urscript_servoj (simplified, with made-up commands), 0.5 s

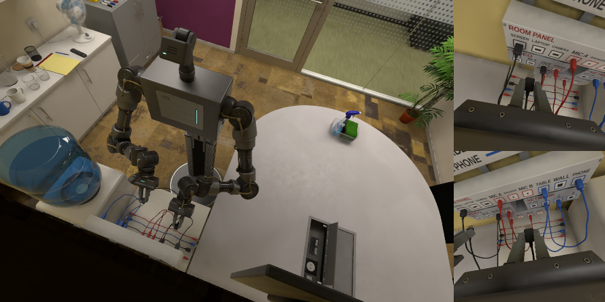R joints 28 14 -56 125 -1 -103 58, 479 -53 1097, 64 8 -77, 5 -100 -6, 19. L joints 27 25 -57 121 16 -92 45, 525 140 1061, 66 0 -75, 2 -100 1, 19. Torso joints 942. Base. Camera 702 331 2128, -52 -8 -85, -33 94 11
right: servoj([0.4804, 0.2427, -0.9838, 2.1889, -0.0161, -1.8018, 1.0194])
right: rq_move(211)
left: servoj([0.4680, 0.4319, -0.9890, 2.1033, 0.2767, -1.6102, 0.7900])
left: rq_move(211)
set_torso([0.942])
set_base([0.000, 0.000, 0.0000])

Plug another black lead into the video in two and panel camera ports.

right: servoj([0.4840, 0.2111, -0.9308, 2.1355, 0.0123, -1.7857, 0.9582])
right: rq_move(255)
left: servoj([0.3402, 0.2626, -0.7332, 1.8397, 0.2294, -1.4089, 0.5482])
left: rq_move(255)
set_base([0.000, 0.000, 0.0001])
